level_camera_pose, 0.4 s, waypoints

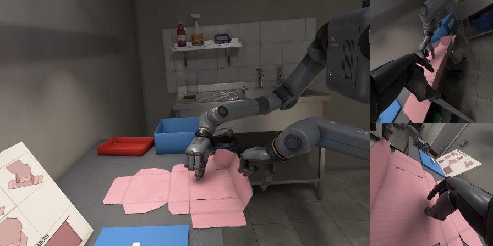R 16 444 982, -12 97 -22, -49 -25 -84, 10, tips 17 28 123, 25 65 125, 6 44 75, -13 40 67. L 174 392 812, -16 97 20, 64 26 -73, 35, tips 17 -11 124, 27 -82 125, 6 -43 74, -13 -41 67. Base. Camera 469, -2 25 97, 100 7 0
R504611495488597478451475416010t500500500i500500500m500500500r500500500 L543598453484597520564526427035t500500500i500500500m500500500r500500500 B500500500

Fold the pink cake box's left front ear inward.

R505615497488597478451475416011t500498501 L539605453472590533559543432035
